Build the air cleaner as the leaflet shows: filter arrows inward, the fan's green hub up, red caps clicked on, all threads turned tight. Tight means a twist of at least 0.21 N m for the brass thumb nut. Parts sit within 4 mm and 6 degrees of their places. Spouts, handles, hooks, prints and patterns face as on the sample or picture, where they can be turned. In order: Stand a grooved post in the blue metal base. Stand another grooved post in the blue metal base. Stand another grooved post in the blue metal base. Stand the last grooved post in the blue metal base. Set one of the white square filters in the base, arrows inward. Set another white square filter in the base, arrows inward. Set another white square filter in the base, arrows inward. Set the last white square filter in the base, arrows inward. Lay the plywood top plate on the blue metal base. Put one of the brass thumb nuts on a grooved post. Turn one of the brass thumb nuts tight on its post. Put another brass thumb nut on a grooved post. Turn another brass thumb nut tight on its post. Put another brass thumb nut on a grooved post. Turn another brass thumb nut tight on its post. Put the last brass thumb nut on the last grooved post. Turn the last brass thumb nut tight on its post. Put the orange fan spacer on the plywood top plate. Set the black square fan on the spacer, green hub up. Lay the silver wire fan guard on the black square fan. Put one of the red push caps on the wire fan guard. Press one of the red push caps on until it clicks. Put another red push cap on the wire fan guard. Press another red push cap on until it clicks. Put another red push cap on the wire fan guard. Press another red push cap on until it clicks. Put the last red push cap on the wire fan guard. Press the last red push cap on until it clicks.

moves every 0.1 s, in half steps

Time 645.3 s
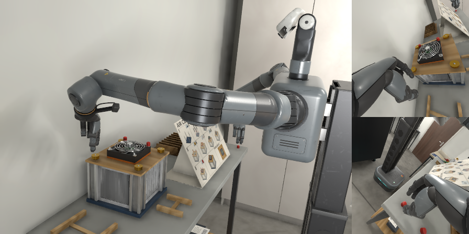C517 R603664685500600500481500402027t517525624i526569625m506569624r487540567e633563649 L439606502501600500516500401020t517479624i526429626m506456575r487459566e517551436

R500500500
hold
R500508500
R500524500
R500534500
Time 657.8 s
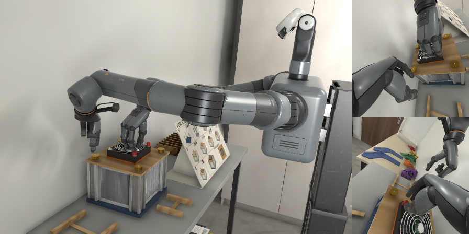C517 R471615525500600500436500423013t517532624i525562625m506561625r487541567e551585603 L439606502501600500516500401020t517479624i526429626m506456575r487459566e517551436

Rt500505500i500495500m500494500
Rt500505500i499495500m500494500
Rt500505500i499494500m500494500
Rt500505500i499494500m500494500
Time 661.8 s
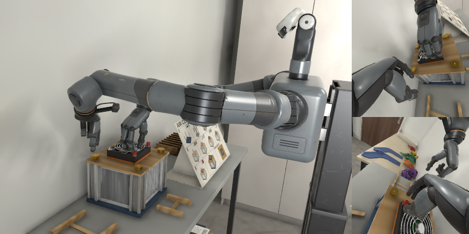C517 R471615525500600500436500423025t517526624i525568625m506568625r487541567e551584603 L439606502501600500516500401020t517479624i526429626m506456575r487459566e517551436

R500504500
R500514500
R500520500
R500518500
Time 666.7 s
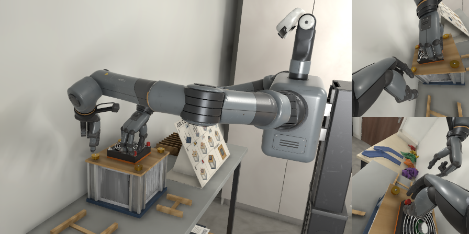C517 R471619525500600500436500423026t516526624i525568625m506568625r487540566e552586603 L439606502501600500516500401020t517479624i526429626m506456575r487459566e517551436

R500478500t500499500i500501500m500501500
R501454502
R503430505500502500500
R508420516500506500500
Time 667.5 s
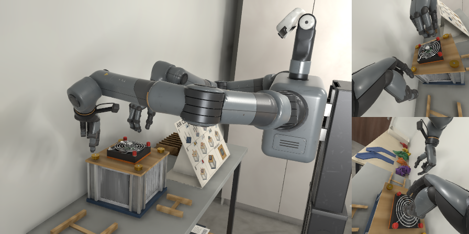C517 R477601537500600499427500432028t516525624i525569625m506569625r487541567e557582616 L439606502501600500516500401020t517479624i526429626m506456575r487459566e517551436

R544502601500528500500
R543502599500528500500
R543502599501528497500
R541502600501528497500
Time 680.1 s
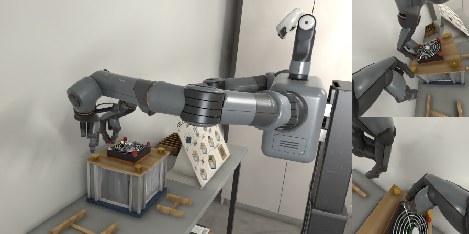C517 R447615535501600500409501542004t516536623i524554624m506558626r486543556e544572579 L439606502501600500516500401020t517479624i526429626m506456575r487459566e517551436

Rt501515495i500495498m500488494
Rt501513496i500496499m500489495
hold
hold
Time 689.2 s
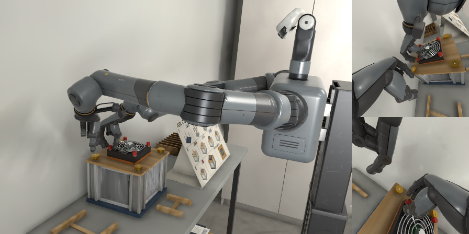C517 R447620536500600499409501542024t517526624i525567625m506567625r487540567e544575579 L439606502501600500516500401020t517479624i526429626m506456575r487459566e517551436

hold
hold
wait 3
Rt500501500m500499500
Rt500506500i500496500m500494500
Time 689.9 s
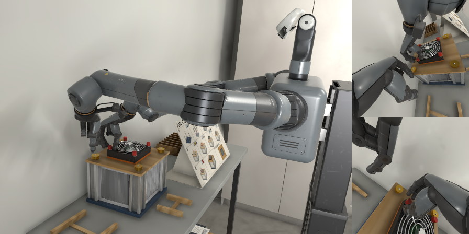C517 R447620536500600499409501542024t517526624i525567625m506567625r487540567e544575579 L439606502501600500516500401020t517479624i526429626m506456575r487459566e517551436

hold
Rt500505500i500495500m500494500
Rt500504500i500495500m500494499
Rt500504500i500495500m500494500
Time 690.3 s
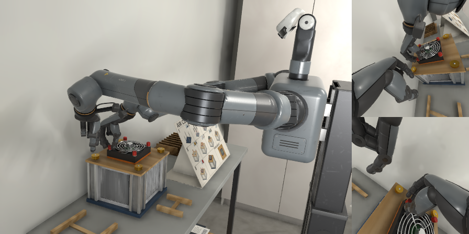C517 R447620536500600499409501542012t517532624i525562625m506559625r487540567e544575579 L439606502501600500516500401020t517479624i526429626m506456575r487459566e517551436

Rt500499500i500495500m500494500
Rt500499500i500495500m500500499
R500500500i500495500
Rt500502500i500498500m500498499
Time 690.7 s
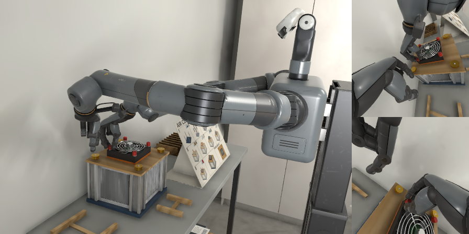C517 R446620536500600499409501542010t517531624i524557625m506558625r487540567e544574579 L439606502501600500516500401020t517479624i526429626m506456575r487459566e517551436

Rt501509498i500498499m500493499r500500499
Rt501514496i500496498m500491498r500500497
Rt501515495i500494497m500491496
Rt501515495i499493497m500491496r500500497
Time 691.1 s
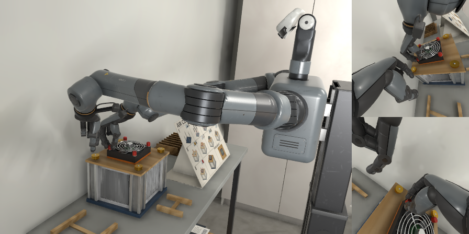C517 R447620536500600499409501542006t517534624i524556624m506556625r487540564e544575579 L439606502501600500516500401020t517479624i526429626m506456575r487459566e517551436

Rr500500497
Rr500500497
Rr500500497
hold
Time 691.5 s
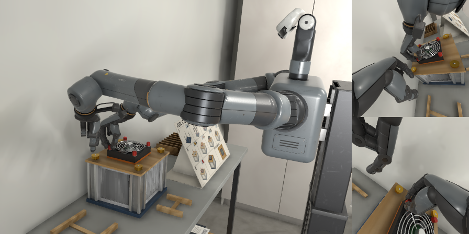C517 R447620536500600499409501542006t517534623i524556624m506556625r487540561e544575579 L439606502501600500516500401020t517479624i526429626m506456575r487459566e517551436

Rr500500497
hold
R500498500
R500496500r500501498
R500494500
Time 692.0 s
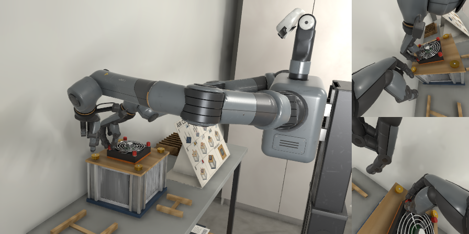C517 R447620536500600499409501542006t517534624i524556624m506556625r487541558e544574579 L439606502501600500516500401020t517479624i526429626m506456575r487459566e517551436

R500492500
Rt501516495i499493498m500490496r500502499
Rt501518494i499492497m500489495
Rt501520493i499491497m500488494
hold
Ri499492497m500489494
Rt501510498i500497499m500495498
Rt501500500i500501500m500500501
Rt500499500m500501500
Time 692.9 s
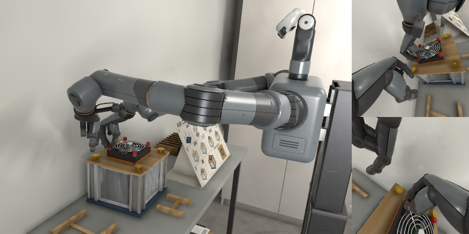C517 R446619536500600499409501542007t517532624i524556624m506556626r486543556e544574579 L439606502501600500516500401020t517479624i526429626m506456575r487459566e517551436

Rt500499500i500502500m500502500
Rt500499500i500502500m500502499
R502500499t500497499i500504500m500503499
Rt500492499i501509500m500511498r500498504
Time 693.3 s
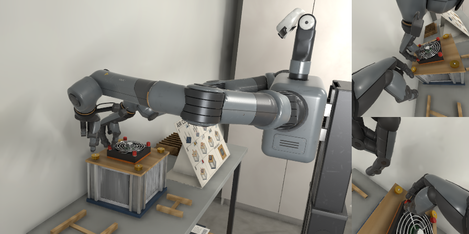C517 R446619536500600499409500542011t517531624i524558624m506559626r486543556e544574579 L439606502501600500516500401020t517479624i526429626m506456575r487459566e517551436

Rt500494499i501509500m500510499r500499505
Ri501507500r500499505
Rm500502500r500499506
Rt500501500r500499505
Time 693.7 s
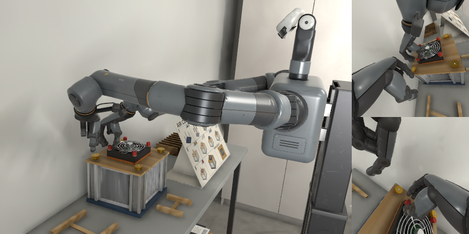C517 R446619536500600499409501542026t517525623i525567624m506569625r487542561e544574579 L439606502501600500516500401020t517479624i526429626m506456575r487459566e517551436

Ri500501500r500499504
Rr500499502
hold
Rt500499500i500501500m500501500r500500501
R502486499500498500500t500494500i501505500m500505500
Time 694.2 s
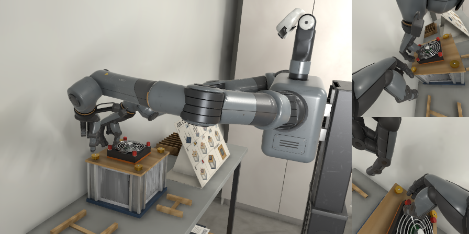C517 R446619536500600499409501542026t517526623i525568624m506569625r487540566e544574579 L439606502501600500516500401020t517479624i526429626m506456575r487459566e517551436

R502466499
R509464496501488502500
R521480488500476500500i500502500
R526494481500468500500
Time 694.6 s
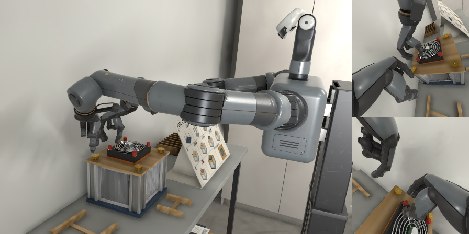C517 R448613534500600499407500536036t517520623i526573624m506573625r487540567e544573583 L439606502501600500516500401020t517479624i526429626m506456575r487459566e517551436

R528500480500464500500
R527500478500462500500
R529500477499462498500e506500535
R529500477499462498500
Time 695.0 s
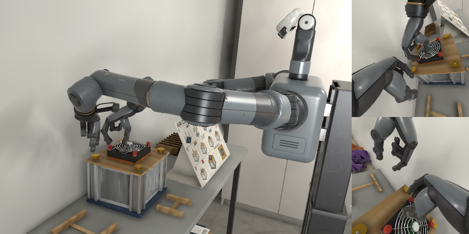C517 R455613529500600499400500506037t517520623i526574624m506573625r487540567e545574591 L439606502501600500516500401020t517479624i526429626m506456575r487459566e517551436

R529500477500462500500
R529502477500462500500
R528500480500462500500
R528500480499464498500
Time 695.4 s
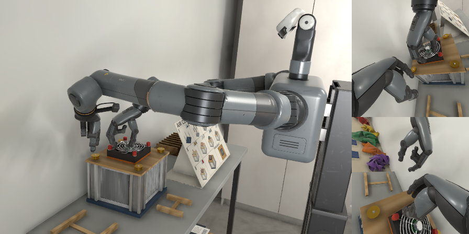C517 R461613524500600500403500477037t517520623i526574624m506573625r487540567e547576597 L439606502501600500516500401020t517479624i526429626m506456575r487459566e517551436

R527500478499464498500
R529500477500462500500
R529500477500462500500
R528500480499462498500
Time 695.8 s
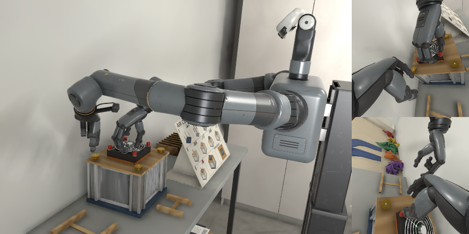C517 R467613520500600500413500451037t517520623i526574624m506573625r487540567e548577600 L439606502501600500516500401020t517479624i526429626m506456575r487459566e517551436

R527500478499462498500
R529502477500464500500
R529502477500464500500
R523512483500470500500
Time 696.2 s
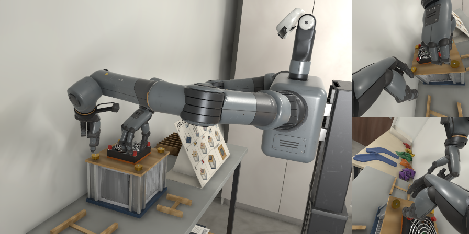C517 R474613515500600500430500428037t517520623i526574624m506573625r487540567e548577600 L439606502501600500516500401020t517479624i526429626m506456575r487459566e517551436

R516528488499480498500e503508501
R508540494499488498500e504514500
R502540499e504514500
R502528499
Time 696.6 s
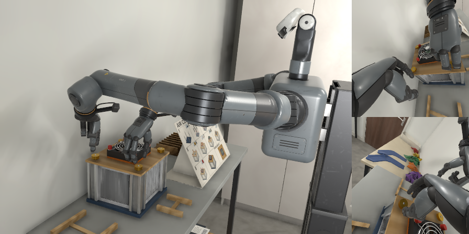C517 R476621513501600500439500421037t517520623i526574624m506573625r487540567e549580600 L439606502501600500516500401020t517479624i526429626m506456575r487459566e517551436

R502512499
hold
hold
R501502502
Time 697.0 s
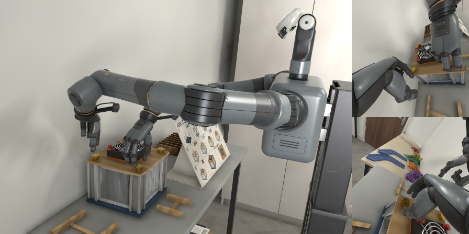C517 R476622513501600500438500421037t517520623i526574624m506573625r487540567e549580600 L439606502501600500516500401020t517479624i526429626m506456575r487459566e517551436

R501510502
R500520500
R500524500
R500522500
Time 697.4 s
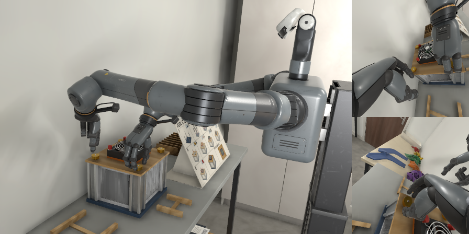C517 R476626513501600500438500421037t517520623i526574624m506573625r487540567e549582600 L439606502501600500516500401020t517479624i526429626m506456575r487459566e517551436

R500514500
hold
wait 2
Rt500505500i500496500m500495500
R500500500498502501500
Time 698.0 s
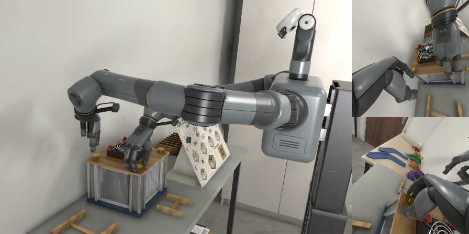C517 R476628513501600500438500421037t517520623i526574624m506573625r487540567e550583599 L439606502501600500516500401020t517479624i526429626m506456575r487459566e517551436

Ri500496500m500495500
R501500502500502500500t500503500i500496500m500495500
Rt500503500i500496500m500495500
R500498500501502502500i500496500m500495500
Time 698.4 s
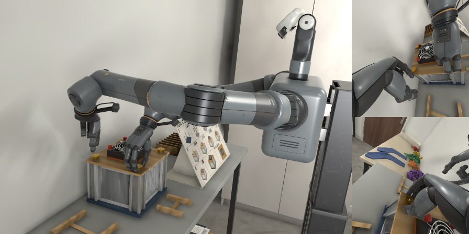C517 R476628513501600499437500422026t517525623i525568624m506567625r487540567e550583600 L439606502501600500516500401020t517479624i526429626m506456575r487459566e517551436

Rt500503500i500501500m500500499
R501500502500502500500t500505499i500498499m500497498
Rt501518495i499492498m500491496r500500498
R500500500500504500500t503528490i499485496m500485494r500500497
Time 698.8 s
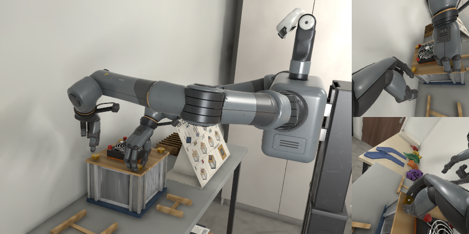C517 R476628513500600499436500423022t517528623i525567624m506565624r487540566e550583600 L439606502501600500516500401020t517479624i526429626m506456575r487459566e517551436

R500500500500518500500t503530488i499483495m500484494
R500498500500534500500t503528490m500486495r500500497
R500498500500546500500t503521493i499489497m500489496r500500497
R500498500500546500500t506524491i499487496m500488495
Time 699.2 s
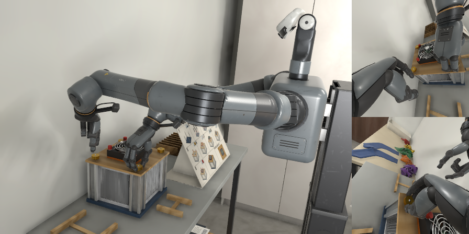C517 R476628513500600499421500439019t513528623i525565624m506564624r487540562e550585600 L439606502501600500516500401020t517479624i526429626m506456575r487459566e517551436

R500498500500530500500t508528489i499486495m500486494r500500497
Rt509531488i499485495m500485494
Rr500500497
Rt510531488r500501497
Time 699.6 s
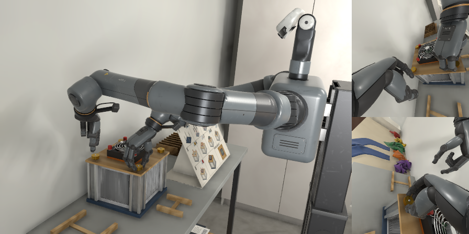C517 R476628513500600499413500450019t513529623i525565624m506563624r487540559e550586599 L439606502501600500516500401020t517479624i526429626m506456575r487459566e517551436

hold
hold
R502498499t511531487r500501499
R504498498
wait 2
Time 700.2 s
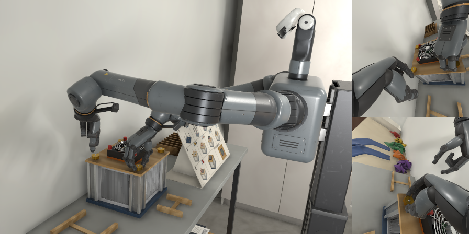C517 R476628513500600499414500450018t513529623i525565624m506563625r487542557e550586599 L439606502501600500516500401020t517479624i526429626m506456575r487459566e517551436

R504498498500520500500
R503498496502534499500t512531488i499484495m500485493r500501500
R501498497502524499500
R502498499500510500500
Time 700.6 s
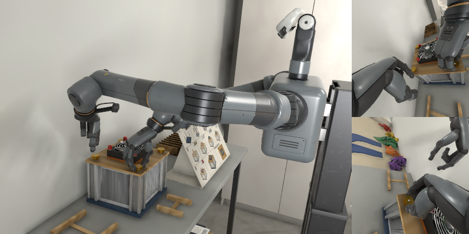C517 R476628513500600500407500463018t512529623i525564624m506563625r486543556e550587597 L439606502501600500516500401020t517479624i526429626m506456575r487459566e517551436

Rt514531487i499485495
hold
R504498498500506500500
R503498496500520500500
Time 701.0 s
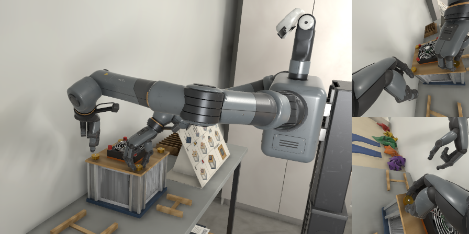C517 R476628513500600499406500466019t513529623i525565624m506563624r486543557e550587597 L439606502501600500516500401020t517479624i526429626m506456575r487459566e517551436

R503498496500532500500
R503498496500526500500t515532487
hold
hold
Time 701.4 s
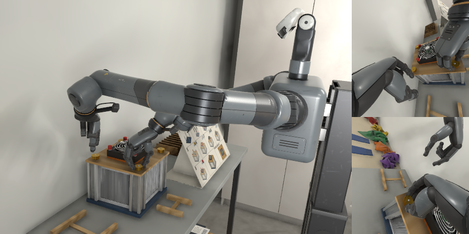C517 R476628513500600500402500479018t514529623i525565624m506563624r486543557e550588595 L439606502501600500516500401020t517479624i526429626m506456575r487459566e517551436

Rt511524492i499488496m500489495
R504496494499500498500t504509498i500496499m500497499
Rt499500500i500499500m500501500
R504494494500494500500t499499500i500501500m500502500e497490504
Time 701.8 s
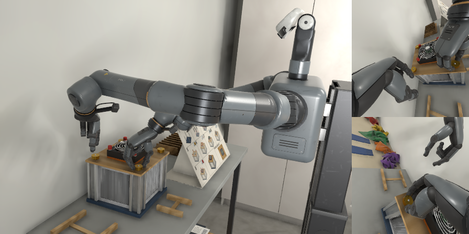C517 R476627513500600499403500478021t512527623i525566625m506564625r486543557e550588595 L439606502501600500516500401020t517479624i526429626m506456575r487459566e517551436

R505494496500464500500t500498500i500501500m500502500e498482519
R504496498500434500500t501498500i500502500m500502500
R501498502500418500500t502495500i501506500m500505500r500499502
R501502502500414500500t502493500i501509500m500509499r500499505
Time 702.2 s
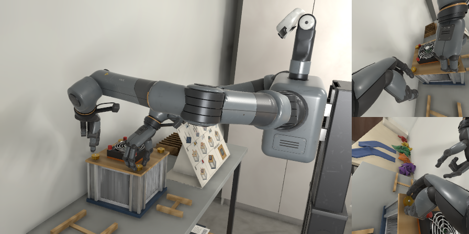C517 R476627513501600500425500433029t514524623i526570625m506569625r486543557e550584599 L439606502501600500516500401020t517479624i526429626m506456575r487459566e517551436

R500504500498412501500t503495500i501506500m500509499r500499505
R498502501498418501500i500502500m500504500r500499505
R498500501500450500500i500499500r500499505
R500500500500482500500m500498501r500499504
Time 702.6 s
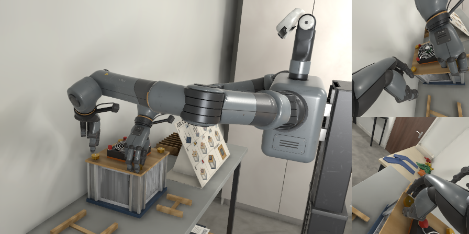C517 R476628513500600500464500407038t516520623i526574625m506575625r487541564e548581597 L439606502501600500516500401020t517479624i526429626m506456575r487459566e517551436

Rm500499500r500499503
Rm500499500
hold
Rr500500501
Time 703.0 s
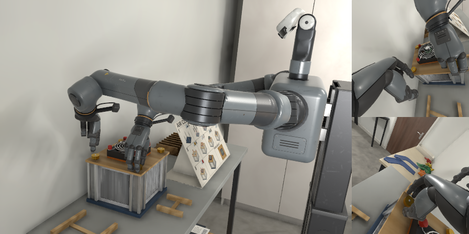C517 R476628513500600499464499407037t516520623i526574625m506574625r487540566e548581597 L439606502501600500516500401020t517479624i526429626m506456575r487459566e517551436

hold
R500502500
hold
R501500502
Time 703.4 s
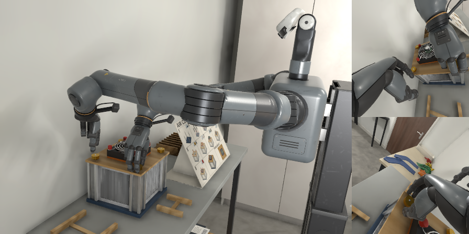C517 R476628513500600500464500407037t516520623i526574625m506574625r487540567e548581597 L439606502501600500516500401020t517479624i526429626m506456575r487459566e517551436

hold
hold
Rt501504501i500495500m500495500
hold
R500500500500502500500t500504500i500495500m500495500
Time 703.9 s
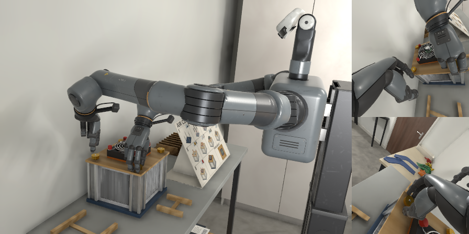C517 R476628513500600499464500407032t517522624i526570625m506570625r487540567e548581597 L439606502501600500516500401020t517479624i526429626m506456575r487459566e517551436

Rt500505500i499495500m500495500
R500500500500502500500t500505500i500495500m500495500
Ri499495500m500495500
R500498500500502500500t500499500i500499500m500495500
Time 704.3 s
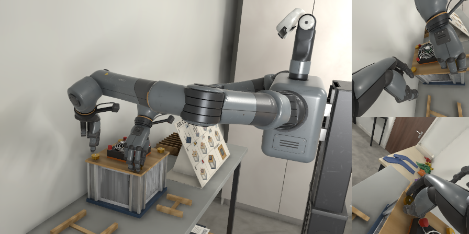C517 R476628513500600499463500407024t517525624i525566625m506565625r487540567e548581597 L439606502501600500516500401020t517479624i526429626m506456575r487459566e517551436

Rt501507498i500496499m500497499r500500499
R501500502500502500500t502520494i499490497m500492496r500500497
R501500502500506500500t504532488i499485495m500487493
R503498501500518500500t504534487i499483494m500485493r500500497
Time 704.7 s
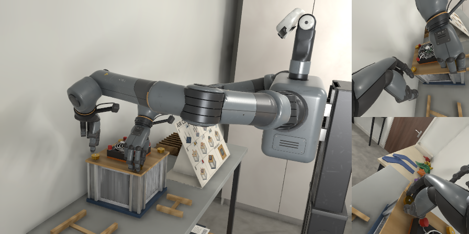C517 R476628513500600500460500408020t516527623i525565625m506564624r487540565e548581597 L439606502501600500516500401020t517479624i526429626m506456575r487459566e517551436

R502498499500532500500i499482494m500485493r500500497
R500498500500542500500r500500497
R500498500500544500500t508533487i499484494r500500497
R501498502500530500500t511533487m500484493r500500497
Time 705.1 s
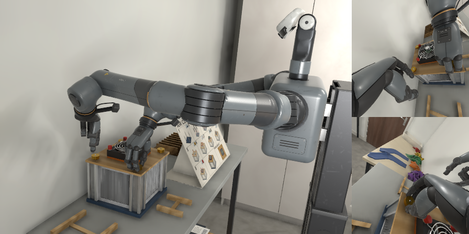C517 R476628512501600500437500422020t511527623i525563624m506565624r487540561e549582600 L439606502501600500516500401020t517479624i526429626m506456575r487459566e517551436

R499498503
Rt513533487i499486495m500482492r500501497
hold
Rt507525491i499490496m500486494
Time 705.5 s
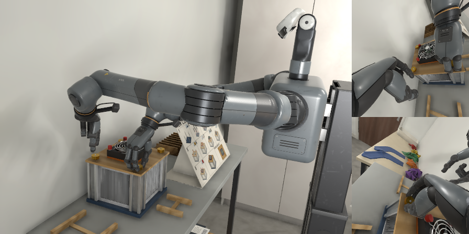C517 R477628512501600499433500425019t516528623i525562624m506565625r487541558e550583600 L439606502501600500516500401020t517479624i526429626m506456575r487459566e517551436

Rt499508498i500497499m500495498r500499501
Rt495499500i500501500m500501500
Rt496498500i500501500m500501500
Rt497498500i500502500m500501500r500500501
R497500504t498498500i500502500m500502500
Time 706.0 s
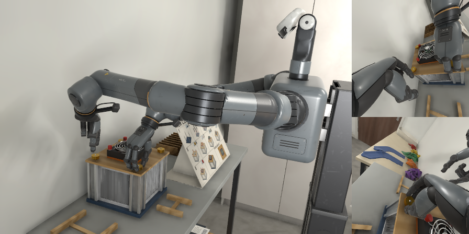C517 R476628512500600499433500426024t513525623i525565624m506567625r487540559e550583600 L439606502501600500516500401020t517479624i526429626m506456575r487459566e517551436

Rt500494500i501506500m500505500r500500502
Rt502493500i501509500m500507500r500500504
Rt504495500i501510500m500505500r500500505
Rt504499500i500504500r500500505
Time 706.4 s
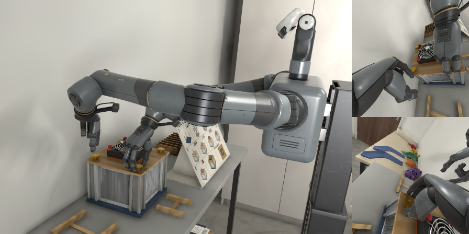C517 R476628513500600499433500426036t513520624i526572624m506573625r487540562e550582600 L439606502501600500516500401020t517479624i526429626m506456575r487459566e517551436

Rr500500504
Ri500498500
hold
hold
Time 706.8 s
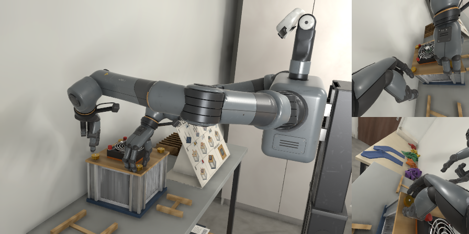C517 R476628513501600499433500426038t516520623i526574624m506574625r487540566e550582600 L439606502501600500516500401020t517479624i526429626m506456575r487459566e517551436

R500480500
R500460500
R501446502
R500444504
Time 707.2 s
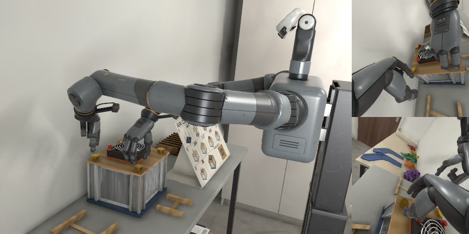C517 R476619513500600499433500426037t516520623i526574624m506574625r487540566e549579601 L439606502501600500516500401020t517479624i526429626m506456575r487459566e517551436

R491452527500504500500
R480470556500506500500
R471484578500508500500e511484537
R467496589500510500500
